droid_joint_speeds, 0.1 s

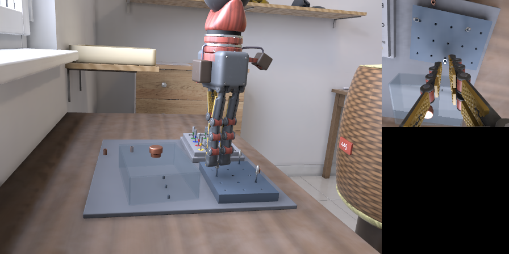R joints -20 21 40 94 0 25 -6, 513 179 70, 0 0 -100, -44 90 0, 13. Torso joints 254. Camera 546 726 251, 2 -97 -24, -100 -4 6

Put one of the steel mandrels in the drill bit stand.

[0.03, 0.03, 0.01, -0.02, 0.14, -0.01, -0.16, 1.00, 0.000]
